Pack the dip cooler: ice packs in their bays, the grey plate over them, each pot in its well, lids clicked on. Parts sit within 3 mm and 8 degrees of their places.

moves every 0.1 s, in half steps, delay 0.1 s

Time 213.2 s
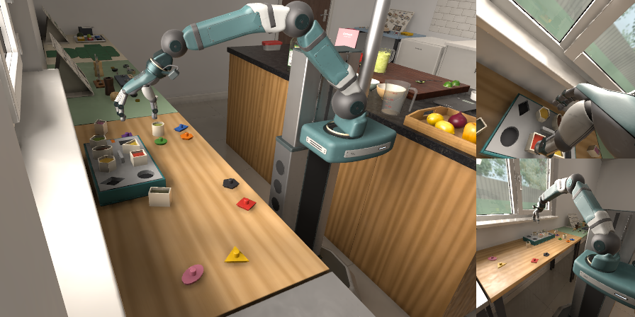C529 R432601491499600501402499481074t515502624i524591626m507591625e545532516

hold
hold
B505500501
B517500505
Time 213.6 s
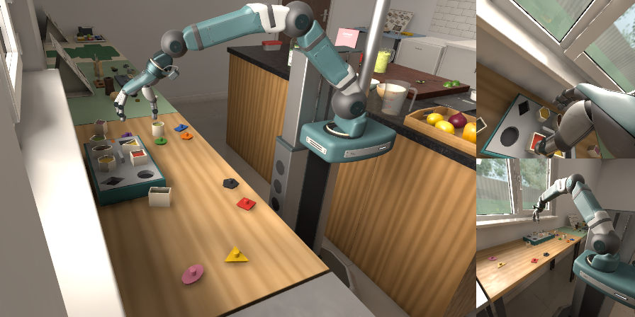C529 R432602491499600501402500481074t515502624i524591626m507591625e545532516

B532500510
B541500513
B540500513
B529500510
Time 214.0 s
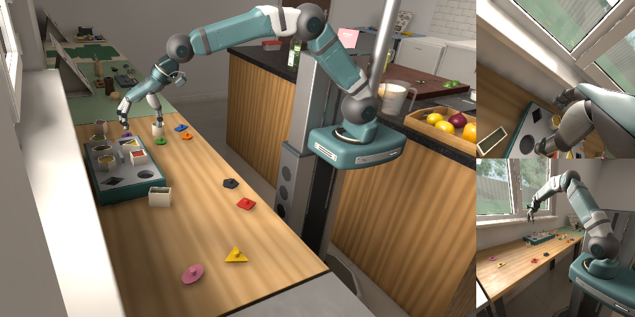C529 R439602473499600501403499478074t515502624i524591626m507591625e550532504

hold
hold
hold
hold
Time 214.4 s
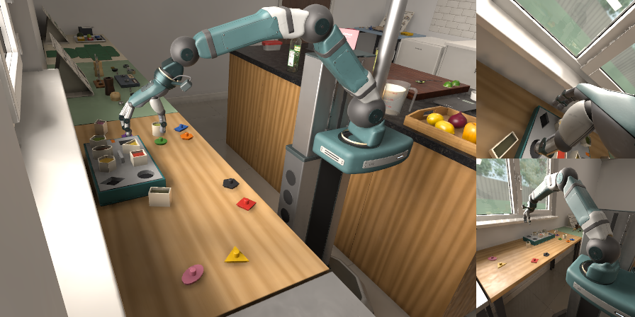C529 R442602468499600501403499477074t515502624i524591626m507591625e554532497

hold
hold
R501504502
R504518499497504500500
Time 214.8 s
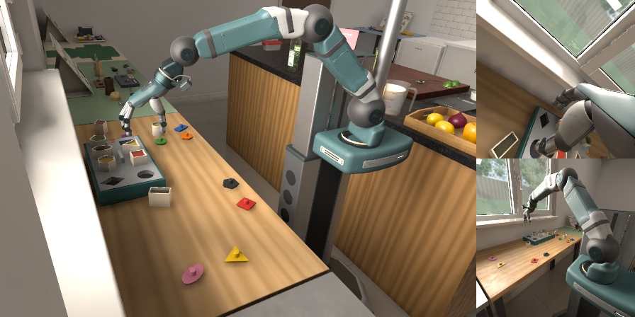C529 R442602468499600501403499477074t515502624i524591626m507591625e554532497

R508538497494506499500
R512568499492510499500
R516590498489514496500
R520602497488516497500
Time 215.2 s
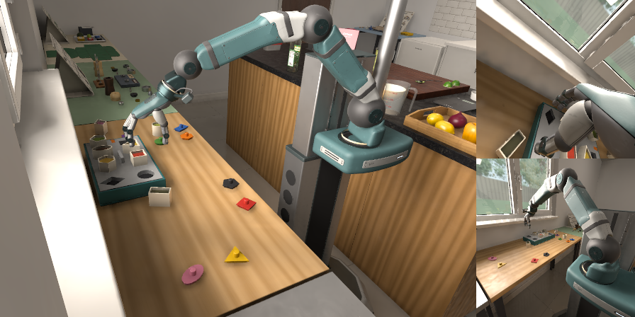C529 R444613467500600496402499483074t515502624i524591626m507591625e554532497

R520604497486516498500
R520602497487516500500
R518596497489514498500
R512576499492510499500
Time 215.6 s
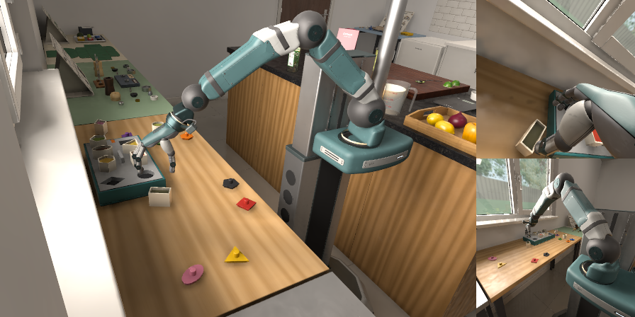C529 R448635466500599486400500494074t515502624i524591626m507591625e550536496

R507550500494506499500
R504524502
R503508500
hold
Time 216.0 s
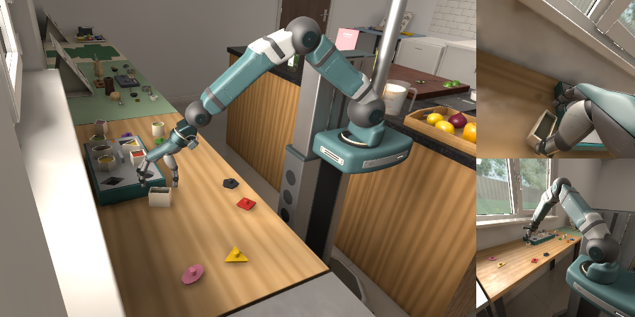C529 R450644466500599483400500498074t515502624i524591626m507591625e547539495

hold
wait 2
R500516500
R499532498t500505500i500497500m500495500
R497538500
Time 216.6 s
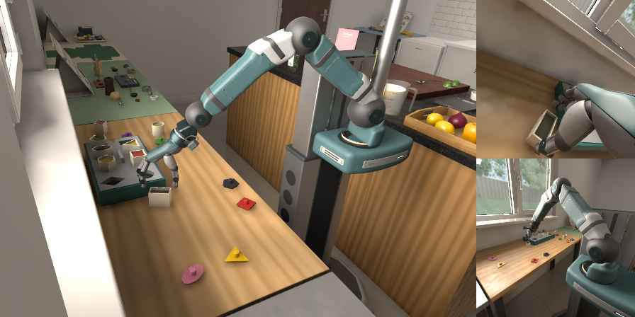C529 R450645466500599483400500498074t515502624i524591626m507591625e546540495

R500534500i500497500m500495500
R501522502t500504500i500496500m500495500
Rt500504500m500495500
Rt500504500i500496500m500495500
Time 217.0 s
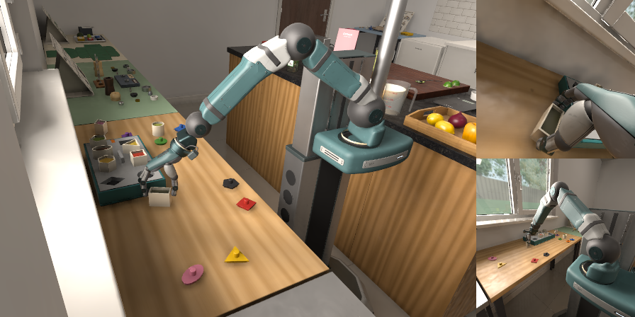C529 R450652465501599483400500498064t515507625i524588626m507585626e543543494

Rt500499500i500496500m500500499
Ri500496500
Ri500496500
Rt500503500i500500499m500499500
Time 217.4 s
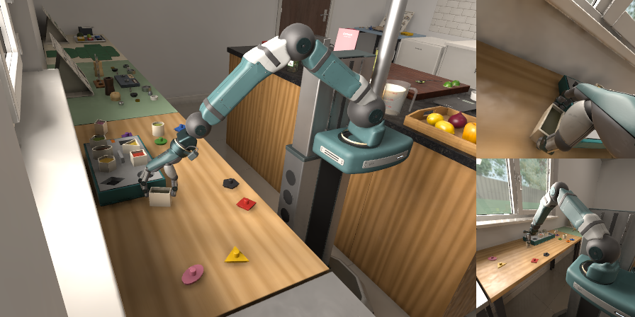C529 R449652465500599483400500498061t515507624i524583626m507583625e543544494

R500496500t500510500i500498500m500496500
R500478500t500516499i499495499m500493499
R502452499t501516499i499492500m500492499
R504424492500498500500t501516498i499490499m500491498
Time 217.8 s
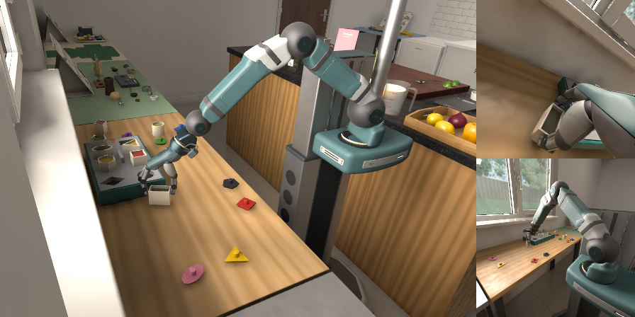C529 R449649465501599483400500498057t515510625i524583625m507583625e544543494

R508404481500496500500m500490499
R518404458500492500500
R529416435500488500500m499491499
R533426422500486500500
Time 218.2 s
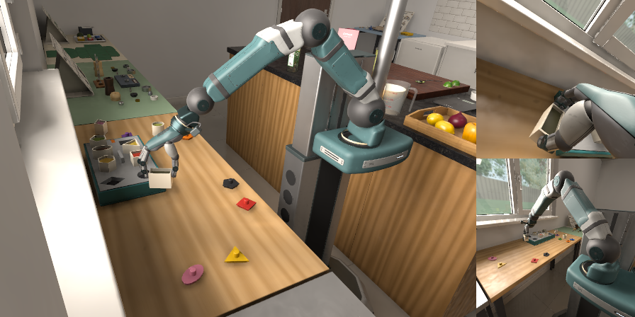C529 R452630459501599483400500494057t515510624i524582625m507581625e552534494

R536430415500484500500
R537432414500484500500
R539432413500484500500
R539432413500484500500
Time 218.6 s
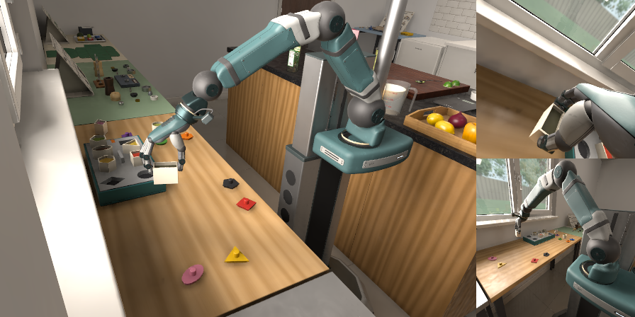C529 R460615442502599484402500483057t515510624i523582625m506581625e560529490

R539434413500484500500
R537434414500484500500
R535438418500486500500
R530452434499488498500
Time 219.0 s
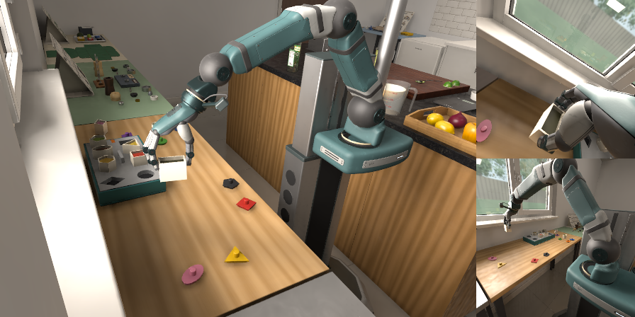C529 R467601424504599484404500471057t515510624i523582625m506581625e565526486

R520466454499492498500
R512482476
R506494491
hold
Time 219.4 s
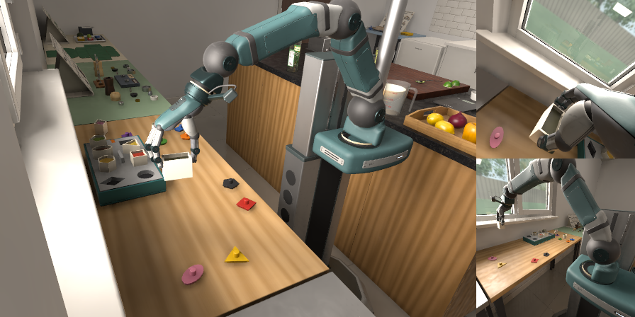C529 R471595416506599484406500466057t515510624i523582625m506581625e567526483

hold
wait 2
B499500500
B494500500
B487500500
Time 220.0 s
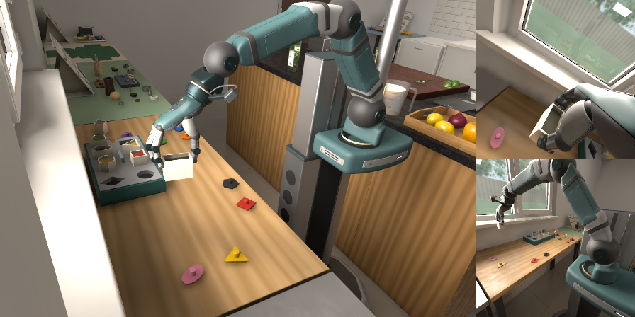C529 R471595416506599484406500466057t515510624i523582625m506581625e567526483

B479500498
B472500497
B466500496
B460500496
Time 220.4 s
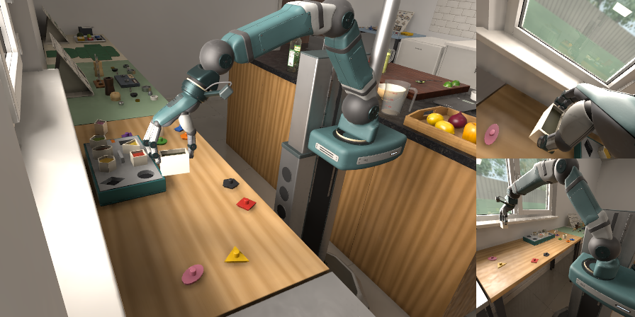C529 R468595422506599484406500466057t515510624i523582625m506581625e564526491

B454501496
B449501496
B444501498
B439500499
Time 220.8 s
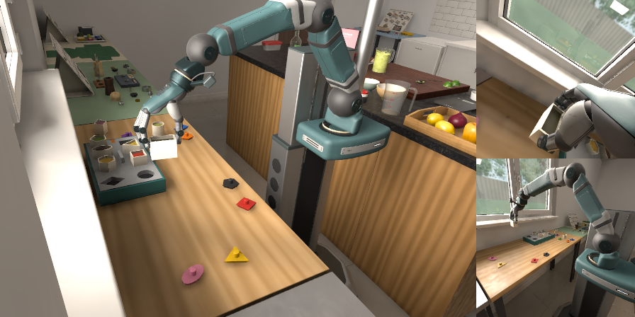C529 R458595441506599484406500467057t515510624i523582625m506581625e554526508

B436500499
B433501498
B430501497
B428500499
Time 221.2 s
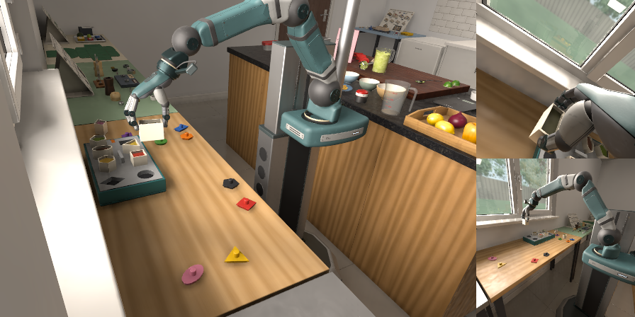C529 R445595466505599484405500468057t515510624i523582625m506581625e542526533

B427500499
B426500498
B427500497
B428500498
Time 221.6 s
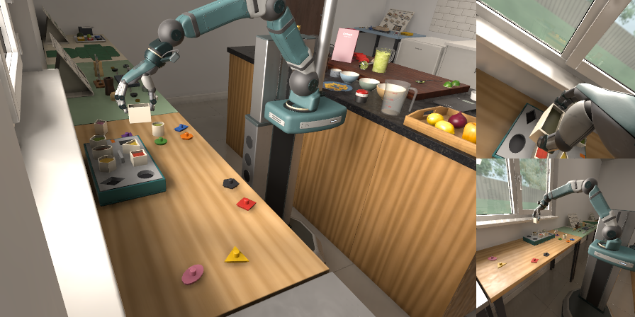C529 R430595495505599484405500468057t515510624i523582625m506581625e528526561

B429500497
B432500498
B435500498
B438500498
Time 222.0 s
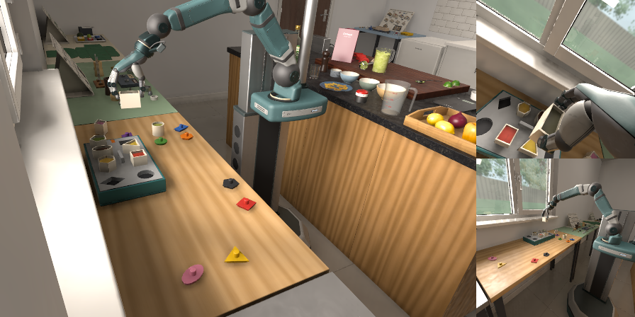C529 R416595523505599484405500469057t515510624i523582625m506581625e514526589

B442501498
B447501498
B452500500
B458500501
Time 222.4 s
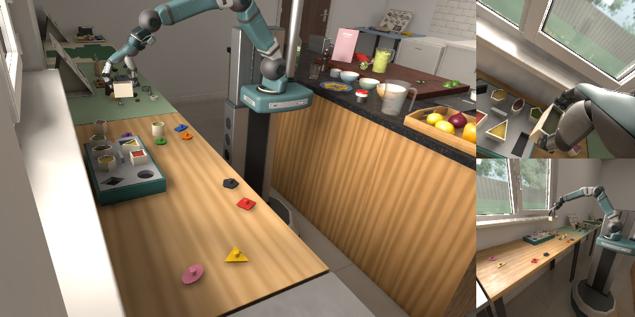C529 R404595547505599484405500470057t515510624i523582625m506581625e503526612

B464500499
Rt500517499i500492500m500491498 B471500499
B477500499
B484500499
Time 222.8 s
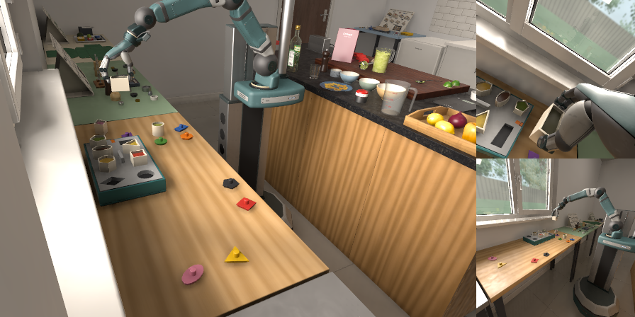C529 R397595562505599484405500470057t515510624i523582625m506581625e496526626

B491500500
hold
hold
hold
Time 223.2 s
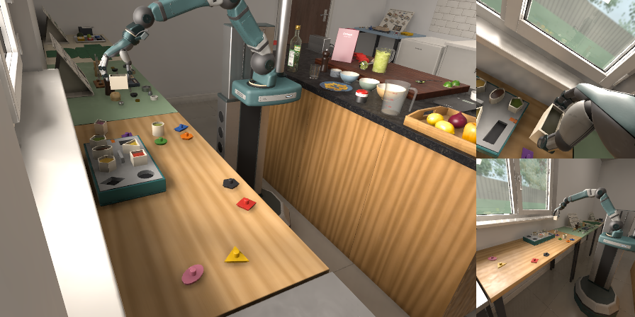C529 R395595566505599484405500470057t515509625i524581626m506581625e494526630

hold
R506516491500498500500
R510534477500496500500
R515558463501492502500
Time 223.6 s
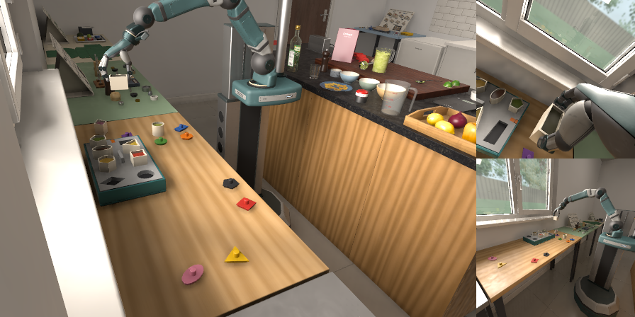C529 R396596565505599484405500469057t515509625i524581626m506581625e494526630

R519574453501490502500
R523582447501488502500
R524586446501488502500
R524586446500490500500
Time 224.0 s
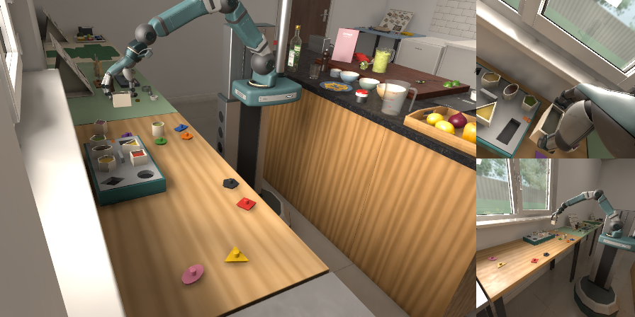C529 R400611556506599485407500462057t515509625i524581626m506581625e491530624

R523584447500490500500
R519576455500490500500
R514562469500494500500
R511550479500496500500
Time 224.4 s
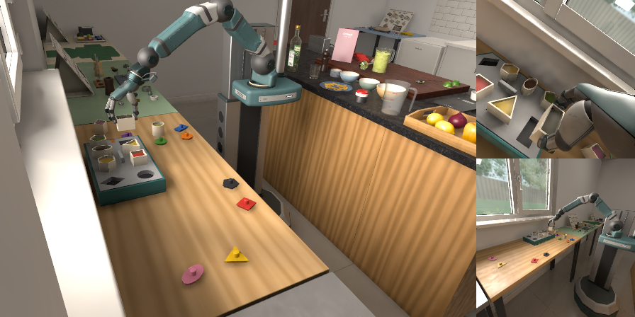C529 R404629545507599487410500455057t515509625i524581626m506581625e487538617

R508538487
R504522495t502517498i499492499
hold
hold
